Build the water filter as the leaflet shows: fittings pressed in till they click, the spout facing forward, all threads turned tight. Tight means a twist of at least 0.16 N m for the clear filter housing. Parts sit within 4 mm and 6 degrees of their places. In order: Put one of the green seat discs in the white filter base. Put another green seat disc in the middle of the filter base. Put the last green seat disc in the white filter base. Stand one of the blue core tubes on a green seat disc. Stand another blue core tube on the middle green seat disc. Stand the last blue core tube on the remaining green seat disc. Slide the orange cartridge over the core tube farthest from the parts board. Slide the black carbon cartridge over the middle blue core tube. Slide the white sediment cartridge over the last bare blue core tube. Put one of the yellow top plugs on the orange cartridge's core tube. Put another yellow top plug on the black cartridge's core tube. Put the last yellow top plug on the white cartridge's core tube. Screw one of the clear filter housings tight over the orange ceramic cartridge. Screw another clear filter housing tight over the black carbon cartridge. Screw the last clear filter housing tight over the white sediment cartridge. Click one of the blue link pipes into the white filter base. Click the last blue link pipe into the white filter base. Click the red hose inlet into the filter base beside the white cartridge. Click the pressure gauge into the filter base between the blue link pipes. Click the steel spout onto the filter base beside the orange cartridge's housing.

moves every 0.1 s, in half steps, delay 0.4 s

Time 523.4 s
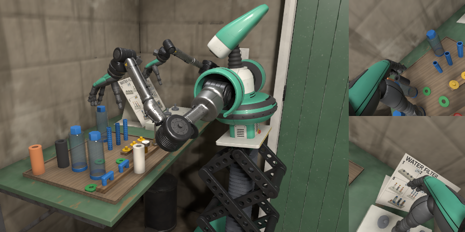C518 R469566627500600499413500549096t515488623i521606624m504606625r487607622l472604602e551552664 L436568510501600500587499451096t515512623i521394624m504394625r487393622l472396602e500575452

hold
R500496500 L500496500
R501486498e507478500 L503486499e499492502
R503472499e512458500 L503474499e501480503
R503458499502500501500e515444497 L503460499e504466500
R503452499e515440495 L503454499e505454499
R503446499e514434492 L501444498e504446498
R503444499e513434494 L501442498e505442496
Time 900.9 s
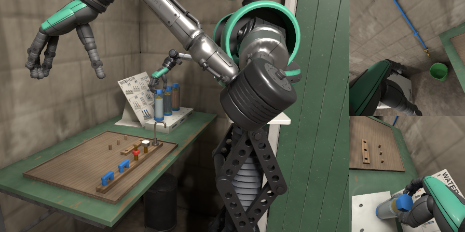C518 R478577630500600500419500441038t515520624i523573625m507573625r490540566l478539560e569532608 L450519388501600500600499492096t515512623i521394624m504394625r487393622l472396602e535523363

R504500500498540499500t501508498i499496499m499496498r500500498l500500499
R503500502501576498500t502516496i498491498m499492497r500500497l501500497
R503500502500598500500t502520495i498489498m499489496
R502498501502602501500i499489498r500500497l501501497
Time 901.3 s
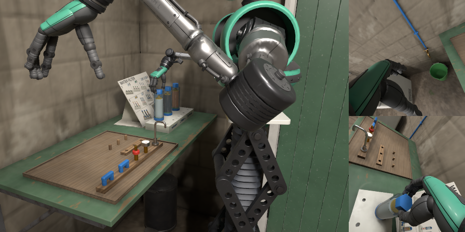C518 R478577631500600500425500434035t515522625i524573625m507571626r490540566l478539560e566531609 L450519388501600500600499492096t515512623i521394624m504394625r487393622l472396602e535523363

R502498501502602501500t501519495i499488498m500488496r500500497l501501497
R500498500502600501500e526522480
R498498499500600500500r500500497l500500498
R498498499500602500500l500500498
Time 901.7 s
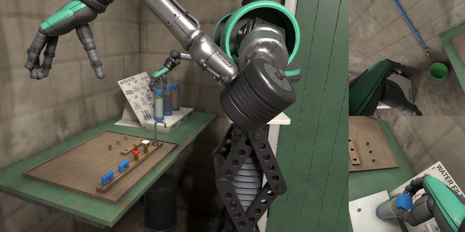C518 R477577630500600499402500481032t515524624i523572625m506571625r491540564l479539557e576535606 L450519388501600500600499492096t515512623i521394624m504394625r487393622l472396602e535523363

R500498500500602500500t502519495r499500497l500500498
R498498499502602501500
R497498501502602501500r500501498l500501498e433502512
R497498501500594500500t502515496i499492498m499491497r500501499
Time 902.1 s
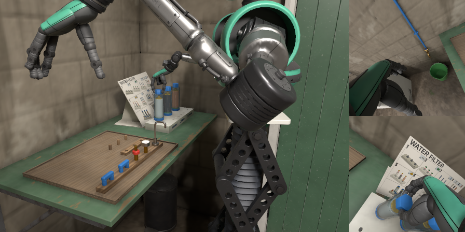C518 R477578630500600500419500559032t515524624i524571625m507570625r491540560l479540554e582541601 L450519388501600500600499492096t515512623i521394624m504394625r487393622l472396602e535523363

R497498501500558500500t501505499i500498499m500497499r500500501l501500500
Rt501500500i500501500m500501500l500499501
Rt502500500i500502500m500502500
R500498500501492498500t502499500i500503500m500502500
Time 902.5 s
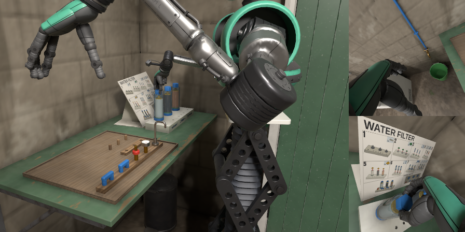C518 R478578630498600501478499597032t514523624i523570625m506570625r490540557l479541552e570543602 L450518388501600500600499492096t515512623i521394624m504394625r487393622l472396602e535523363

R502498501499456497500t501499500i500503500m500503500
R502500501498420499500t501495500i500505500m500505500r500500501l501500501
R503500502500400500500r500500503l501500503
R503500502500396500500t500496500m500503500r500500504l500499503
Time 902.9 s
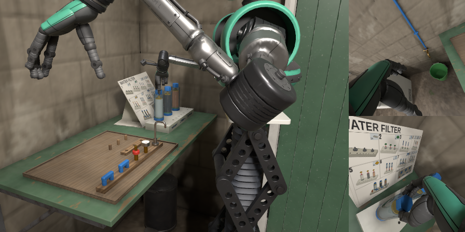C518 R478577631498600502485498599036t514521624i523572625m506572625r490540559l478540553e567543603 L450519388501600500600499492096t515512623i521394624m504394625r487393622l472396602e535523363

R502500501500394500500t500499500l500499503
R502498501499394502500r500500502l500499502
R501498503499394502500r500500502
R499498502499396502500r500500502l500500502
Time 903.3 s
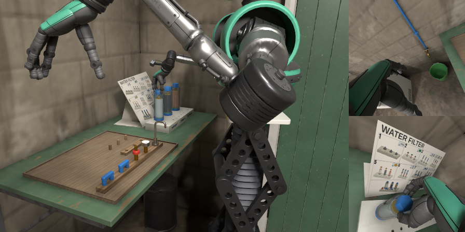C518 R477578630500600500429500570046t515516624i523577625m506577625r490540561l479539555e580540602 L450519388501600500600499492096t515512623i521394624m504394625r487393622l472396602e535523363

R499500502499396502500r500500502
R499500502499396502500t500503500i500498500m500497500r500501502l500501502
R497498501497402501500t500505500i500495500m500495500
R497498498497410501500m500495500
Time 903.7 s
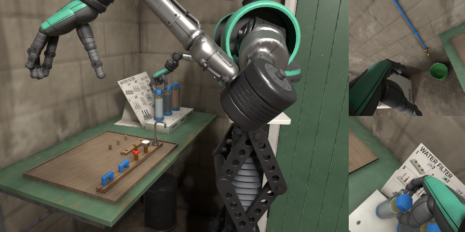C518 R478578630501600500401501511046t515516624i523577625m506577625r490540564l479538557e583537603 L450519388501600500600499492096t515512623i521394624m504394625r487393622l472396602e535523363

R498496499499434502500t500504500i500495500m500495500
R499496502499468502500t500504500i500496500m500495500
R502498501t499500500i501500500m500495500
Ri500499500m500499500
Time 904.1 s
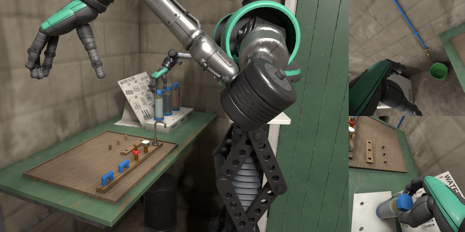C518 R478578630501600500422501437038t515520624i523573625m506573625r490540566l478539559e568528610 L450518388501600500600499492096t515512623i521394624m504394625r487393622l472396602e535523363

R502500501500500500500t500508498i500496499m500497498r500500499l500500499
R502500501t501516497i499491499m500492497r500500497l501500497
Rt502518496i499490498m500491497
R501500498500518500500t501518496i499489498m499490497r500500497e517516494
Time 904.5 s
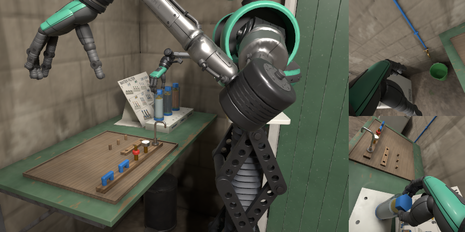C518 R478577630500600500432500427036t515520624i524573626m506570626r490540566l478539559e564527610 L450519388501600500600499492096t515512623i521394624m504394625r487393622l472396602e535523363

R501500498500550500500m499489497r500500497l501500498e544536484
R503500502500576500500t501519496l500500498
R503500502500592500500t503521494i498489497m500489496r500500497l500500498
R503500502500600500500r500500497l500500498
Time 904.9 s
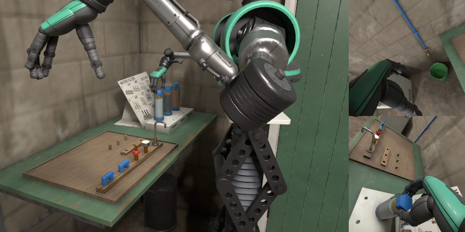C518 R478577631501600500431500428033t515523624i524572626m507570625r490540563l479539557e564527610 L450519388501600500600499492096t515512623i521394624m504394625r487393622l472396602e535523363

R502500501500604500500t503520495l500501498
R500500500500606500500r500501497l500501498
R499500497502606501500
R499500497502606501500
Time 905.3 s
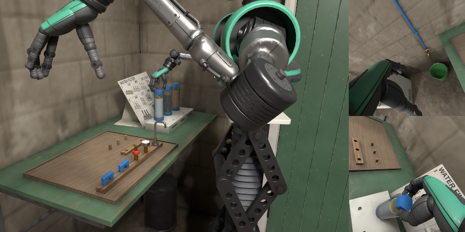C518 R477578630500600499401500484032t514524624i524571625m506570625r491540560l479539554e579535605 L450519388501600500600499492096t515512623i521394624m504394625r487393622l472396602e535523363

R498500499500606500500r499501499l500501499
R498500499500604500500
R497500498500604500500
R497500498501598498500t501515496i499491498m500492497r500501499e423492517
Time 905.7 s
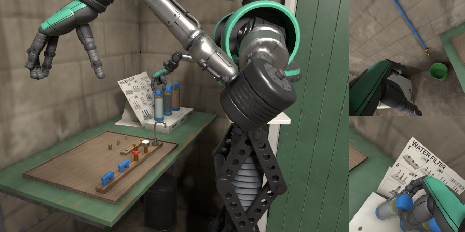C518 R477578630499600500417500556032t515524624i524571625m506570625r491541557l479540552e582539602 L450519388501600500600499492096t515512623i521394624m504394625r487393622l472396602e535523363

R498498499501562498500t501505499i500497499m500497499r501500500
Rt501499500i500501500m500501500
R500498500t502499500i500502500r500499500
R500498500500492500500t502499500i500503500m500502500
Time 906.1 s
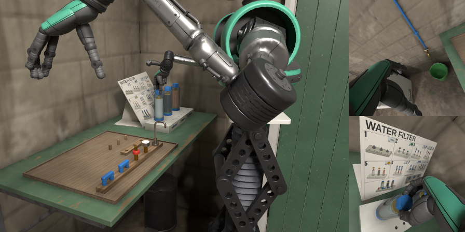C518 R478578630498600500477499597032t513523624i524571625m506570625r490542557l478541551e570540604 L450518388501600500600499492096t515512623i521394624m504394625r487393622l472396602e535523363

R502500501500460500500t501498500i500503500m500502500
R502500501501424498500t501495500i500505500m500506500r500500502l500499501
R502500501501406498500i500503500r500499504
R502500501500402500500l500498505
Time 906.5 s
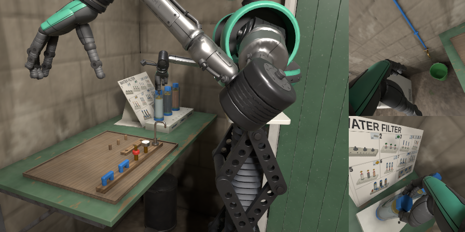C518 R478578630499600501485499599036t514521624i524573625m506571625r490541557l478541551e568540605 L450519388501600500600499492096t515512623i521394624m504394625r487393622l472396602e535523363

R503500499499400502500t500499500r500499506l500500504
R502500501499400502500i499500500l501499503
R501500503500402500500r500500504l501500502
R499498502500402500500l500500502
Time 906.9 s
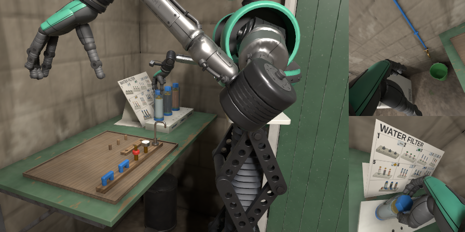C518 R477578630500600500431500573046t515516624i524577625m506577625r490540560l478540553e580538603 L450519388501600500600499492096t515512623i521394624m504394625r487393622l472396602e535523363

R499498502499400502500r500500502l500500502
R499498502499400502500t500503500i500498500m500497500l500500502
R498500499497400501500t500505500i500496500m500495500
R497498498497406501500i500496500m500495500
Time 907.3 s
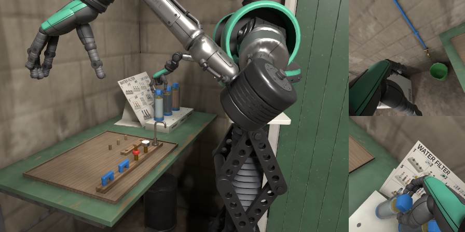C518 R478578629501600500401501510046t515516624i523577625m506577625r490540565l479539557e582534605 L450519388501600500600499492096t515512623i521394624m504394625r487393622l472396602e535523363

R499496502499440502500t500504500i500496500m500495500
Rt500504500i500496500m500495500
Ri500501500m500495500
R504500500498506499500t499500500i500499500m500499500
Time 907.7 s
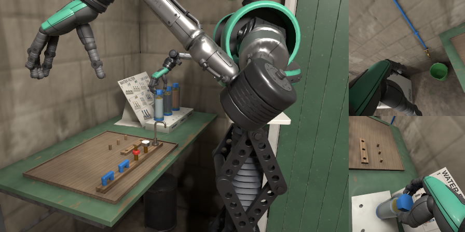C518 R478578630501600500417501444039t515520624i523574625m506573625r490540566l479539559e570528610 L450518388501600500600499492096t515512623i521394624m504394625r487393622l472396602e535523363

R503502502498540499500t500508498i500496499m500496498r500501499l500500499
R502502501500576500500t502516496i499491498m500491496r500500497l500500497
R503498502502596501500t502521495i499490498m499489496l501500497
R503498502502600501500t502519495m499489496r500500497
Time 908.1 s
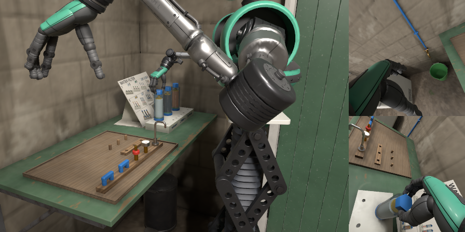C518 R478577630500600500422500437036t515521624i523573625m506571626r490540566l479539559e568527610 L450519388501600500600499492096t515512623i521394624m504394625r487393622l472396602e535523363

R502498501500600500500t502519495i499490498m499488496r500500497l501501498
R500498500500600500500i499489498l500500498
R498498499502600501500r500500497l500500498
R498498499502600501500r500500497l500500498
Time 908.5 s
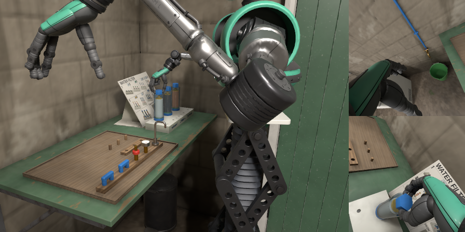C518 R477578630500600499400500492032t515524624i523572625m506571625r491540563l479539556e581532606 L450519388501600500600499492096t515512623i521394624m504394625r487393622l472396602e535523363

R498498499500600500500
R498498499500600500500i499490498r499501497l500501498
R496498500500600500500e430484521
R496498500500592500500t501515497i499493499m500491498r500501499
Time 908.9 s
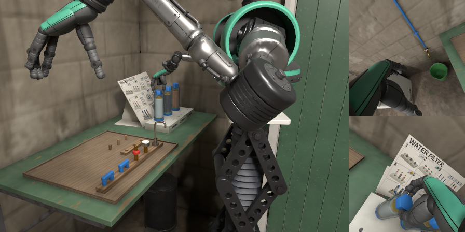C518 R477578629499600500420500560032t515524624i524571625m506570625r491540560l479540554e583535604 L450519388501600500600499492096t515512623i521394624m504394625r487393622l472396602e535523363

R497496501501558498500t501505499i500498499m500497499r500500501l500500501
R499496502501520498500t502500500i500501500m500501500r501499501
Rt502499500i500502500m500501500l500499501
R500498500500492500500t502499500i500503500m500502500
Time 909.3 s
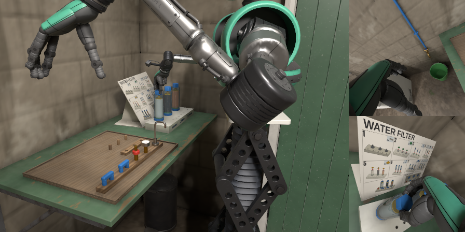C518 R478578630498600500478499597032t513523624i523570625m506570625r490541557l479541552e571533608 L450518388501600500600499492096t515512623i521394624m504394625r487393622l472396602e535523363

R500498500500460500500t502499500i500503500m500503500
R502500501498424499500t501496500i500505500m500506500r500500502l501500501
R503500502501402498500t501496500l501499504
R503500502500396500500r499501505
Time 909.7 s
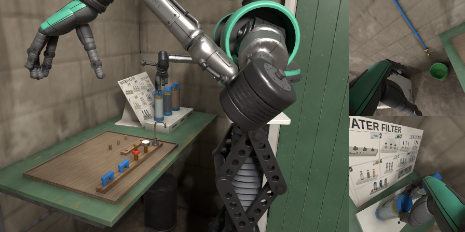C518 R478578630499600501485498599036t514521624i523572625m506572626r491540558l478540553e568533608 L450519388501600500600499492096t515512623i521394624m504394625r487393622l472396602e535523363

R503500502500396500500r499500504l500499503
R502500501499396502500l500500503
R500500500499398502500r500500502l500500502
R499500502499400502500r500500502
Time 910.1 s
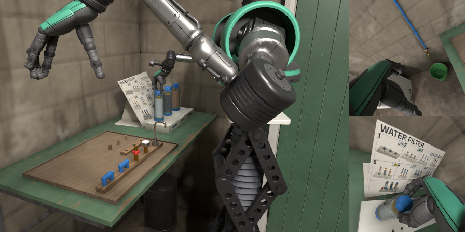C518 R477578629500600500429500571045t515517624i523577625m506578626r491540561l479539556e581534606 L450519388501600500600499492096t515512623i521394624m504394625r487393622l472396602e535523363

R499500502499398502500r500500502l500500501
R499500502499396502500t500501500i500499500m500498499
R498498499499408502500t500505500i500496500m500494499
R498498499497424501500m500495500
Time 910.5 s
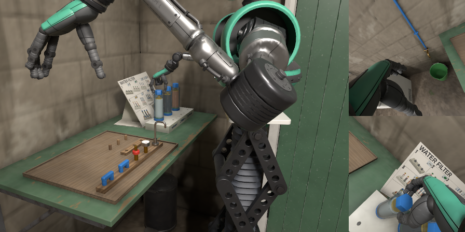C518 R477578629501600500400501506046t515517624i523577625m506578626r490540565l479539559e583531606 L450519388501600500600499492096t515512623i521394624m504394625r487393622l472396602e535523363

R498500496498434499500i500496500m500496500e438456519
R500496500500450500500t500504500i500496500m500499500
R502496504499476502500t500499500i500496500m500501500
R502498504t499500500i501500500m500499500
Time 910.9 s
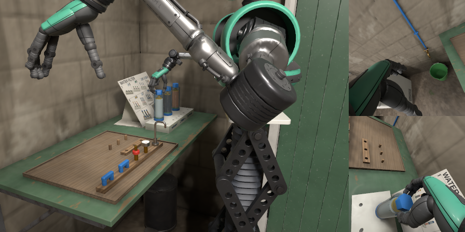C518 R478578630501600500417500444039t515520624i523574625m506573625r490540566l479539559e571525611 L450519388501600500600499492096t515512623i521394624m504394625r487393622l472396602e535523363

R502500501500500500500t500507499i500496499m500496499r500501499l500500499
R502500501501514498500t501516497i499492499m500492498r500500497l501500497
R502500501500538500500t502520495i499489498m499490497e537526492
R503500502500556500500r500500497
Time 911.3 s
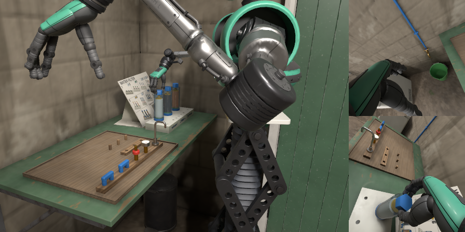C518 R478578630500600499432500427037t515521624i524573626m506573625r490540566l479539559e565521612 L449519388501600500600499492096t515512623i521394624m504394625r487393622l472396602e535523363

R505500503500570500500t502520495i499488497m499489497r500500497l501501497
R503500502500582500500
R502498501500590500500r500500497
R502498501500592500500r500500497l500500498
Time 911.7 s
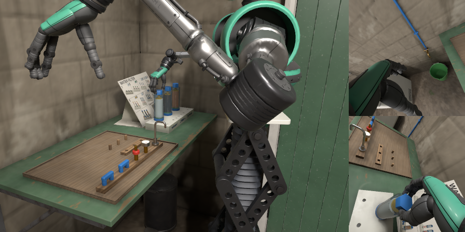C518 R478578630500600499417500444032t515524624i524572626m506571625r490540563l479539557e571525611 L450519388501600500600499492096t515512623i521394624m504394625r487393622l472396602e535523363

R500500500502592501500
R500500500502592501500
R500498500501568503500r500501498l500501499
R499498502501534503500
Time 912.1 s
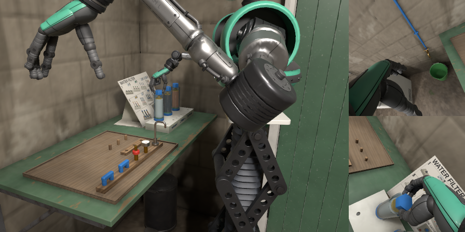C518 R477578629500600499400500502032t515524624i525572625m506571625r490540559l479540554e582530607 L450519388501600500600499492096t515512623i521394624m504394625r487393622l472396602e535523363

hold
R499498502r499501499l500501499
Ri498489498m500490497
R499498502500498500500t501509498i499495499m500495499
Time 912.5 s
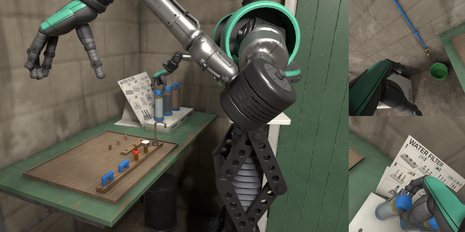C518 R477578629499600500412499547032t515524624i525572625m506570625r491541557l479540552e585532605 L450519388501600500600499492096t515512623i521394624m504394625r487393622l472396602e535523363

R498500499498496499500t500499500i500501500m499500500r501499500l500499501
R498502499498496499500m500501500
R499502497500496500500t500499500i500502500m500502500
R501502498500476500500t500499500i500502500m500503500
R500500500501440498500t500497500i500503500m500504500
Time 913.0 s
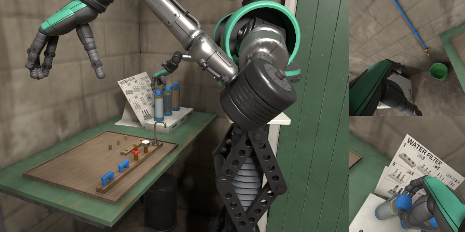C518 R477578629499600500412499547034t515522624i524572626m506570625r490541556l478541551e584532605 L450519388501600500600499492096t515512623i521394624m504394625r487393622l472396602e535523363

R501500503500416500500t500495500i500504500m500505500r499500503l501499502
R499498502499408502500t500499500i499499500m500501500r499500507l501499506
R499500502499408502500t500506500i499494500m500495500r499500509l501499507
R498500499500408500500t500506500i500495500m500495500l500500505
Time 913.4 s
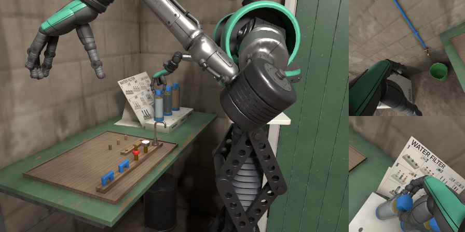C518 R477579629500600499404500528039t515520624i524575625m506573625r491540557l478540552e584531606 L450519388501600500600499492096t515512623i521394624m504394625r487393622l472396602e535523363

R500498500500430500500t500505500i500495500m500495500
R500496500498466499500t500501500i500499500m500499500
Rt500509498i499495499m500496498r500500499l500500499
Rt501518496i499491498m500492497r500500497l500500497
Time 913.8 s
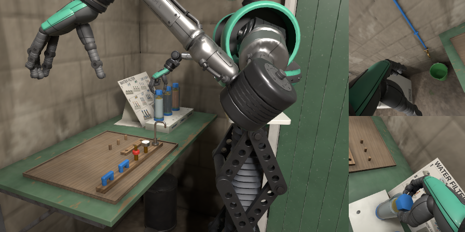C518 R477579629500600500407500464035t515522624i524572626m506572626r490540565l479539559e576527609 L450518388501600500600499492096t515512623i521394624m504394625r487393622l472396602e535523363

Rt501522494i499489497m500490496l501500497
Ri499489497m500490497r500500497
R500498500499506502500t502521494i499488497m500489497r500500497l501501498
R501498498502526501500l501501498
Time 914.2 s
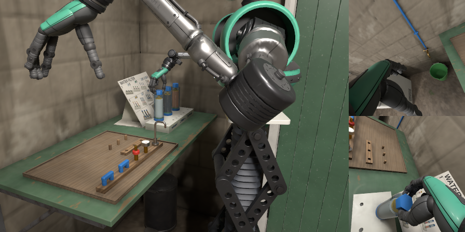C518 R477578630501600499413500450033t515523624i523571626m506571625r490540565l478539558e573525611 L449519388501600500600499492096t515512623i521394624m504394625r487393622l472396602e535523363

R501498498502546501500r500500497l500500498
R503498499500556500500r500501497l500500498
R500498500500558500500
R500498500500550500500r500501497l500501498e527500493
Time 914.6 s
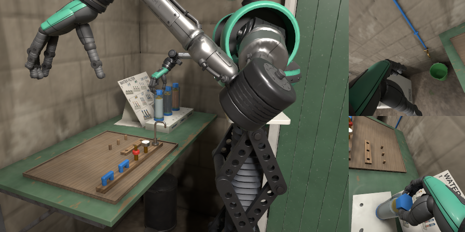C518 R477579630500600499410500457032t515524624i524571625m506571625r490540561l479540555e575526610 L449519388501600500600499492096t515512623i521394624m504394625r487393622l472396602e535523363

R500496500499542502500
R500496500500540500500
R500498500500540500500r500501499l500501499
R500498500502538501500
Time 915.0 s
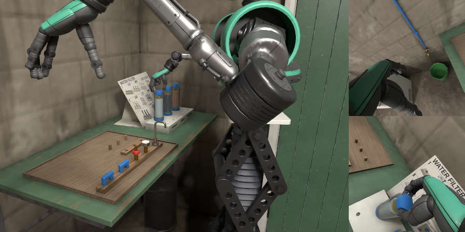C518 R477579629500600499400500495032t514524624i524570625m506571625r490541558l479540553e582529607 L450519388501600500600499492096t515512623i521394624m504394625r487393622l472396602e535523363

R500498500500538500500
R500498500500540500500t506521494r499501499
R500498500500540500500
R500498500500540500500t509521494m499488496e496498502
